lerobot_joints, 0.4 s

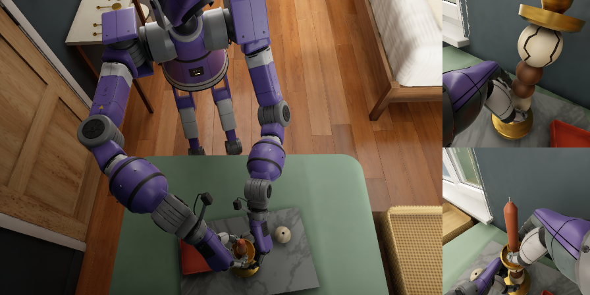R joints 114 21 -90 60 -84 41 -140, 692 18 1039, -8 56 -82, 99 14 0, 12, tips 16 28 124, 15 66 125, 6 44 65, -10 41 57. L joints 62 11 -34 72 12 -45 78, 691 25 861, 34 -63 -70, -88 -47 0, 29, tips 16 -17 124, 16 -77 125, 7 -45 63, -10 -43 56. Torso joints 436. Base. Camera 813 16 1828, -48 1 -88, 19 98 -9
{"right_j1.pos": 114.3, "right_j2.pos": 20.9, "right_j3.pos": -89.7, "right_j4.pos": 59.8, "right_j5.pos": -83.7, "right_j6.pos": 41.1, "right_j7.pos": -140.5, "right_grip.pos": 12, "right_thumb_x.pos": 16.0, "right_thumb_y.pos": 28.3, "right_thumb_z.pos": 124.2, "right_index_x.pos": 15.5, "right_index_y.pos": 66.5, "right_index_z.pos": 125.0, "right_middle_x.pos": 6.4, "right_middle_y.pos": 43.7, "right_middle_z.pos": 64.7, "right_ring_x.pos": -9.9, "right_ring_y.pos": 41.1, "right_ring_z.pos": 56.8, "left_j1.pos": 62.3, "left_j2.pos": 10.5, "left_j3.pos": -34.3, "left_j4.pos": 72.3, "left_j5.pos": 12.1, "left_j6.pos": -44.7, "left_j7.pos": 77.9, "left_grip.pos": 30, "left_thumb_x.pos": 15.7, "left_thumb_y.pos": -17.2, "left_thumb_z.pos": 124.4, "left_index_x.pos": 15.8, "left_index_y.pos": -77.3, "left_index_z.pos": 125.2, "left_middle_x.pos": 6.5, "left_middle_y.pos": -44.8, "left_middle_z.pos": 62.9, "left_ring_x.pos": -9.9, "left_ring_y.pos": -43.2, "left_ring_z.pos": 55.9, "t1.pos": 436.5, "forward.pos": 0.0, "left.pos": 0.0, "turn_left.pos": 0.0}

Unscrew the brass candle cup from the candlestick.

{"right_j1.pos": 117.5, "right_j2.pos": 22.5, "right_j3.pos": -96.3, "right_j4.pos": 66.7, "right_j5.pos": -94.0, "right_j6.pos": 37.2, "right_j7.pos": -120.1, "right_grip.pos": 15, "right_thumb_x.pos": 16.1, "right_thumb_y.pos": 26.3, "right_thumb_z.pos": 124.3, "right_index_x.pos": 15.6, "right_index_y.pos": 69.5, "right_index_z.pos": 125.1, "right_middle_x.pos": 6.4, "right_middle_y.pos": 43.8, "right_middle_z.pos": 66.1, "right_ring_x.pos": -9.9, "right_ring_y.pos": 41.0, "right_ring_z.pos": 58.0, "left_j1.pos": 62.3, "left_j2.pos": 10.4, "left_j3.pos": -34.5, "left_j4.pos": 71.5, "left_j5.pos": 12.1, "left_j6.pos": -44.5, "left_j7.pos": 77.7, "left_grip.pos": 15, "left_thumb_x.pos": 15.4, "left_thumb_y.pos": -43.3, "left_thumb_z.pos": 118.3, "left_index_x.pos": 17.5, "left_index_y.pos": -51.8, "left_index_z.pos": 119.5, "left_middle_x.pos": 6.5, "left_middle_y.pos": -44.9, "left_middle_z.pos": 62.9, "left_ring_x.pos": -9.9, "left_ring_y.pos": -43.3, "left_ring_z.pos": 55.9, "t1.pos": 436.3, "forward.pos": 0.1, "left.pos": 0.0, "turn_left.pos": 0.0}
